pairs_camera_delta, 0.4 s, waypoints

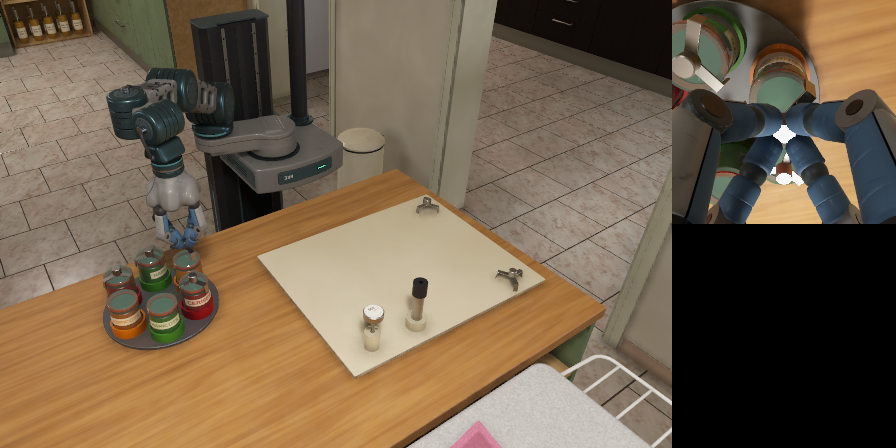R -320 30 1171, 2 83 56, 91 21 -35, 11, tips 0 -15 156, 15 0 156, 0 16 156, -15 0 156. Base. Camera 847, 0 -81 -58

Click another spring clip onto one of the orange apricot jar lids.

position x=-2 y=+3 z=+2 rotation rx=+0.0 ry=+0.0 rz=+0.2 grip=-11 thumb thumb_x=+0 thumb_y=+17 thumb_z=-10 index index_x=-28 index_y=+0 index_z=-19 middle middle_x=+0 middle_y=-28 middle_z=-19 ring ring_x=+28 ring_y=+0 ring_z=-18 | base forward=+0 left=+0 turn_left=+0.0
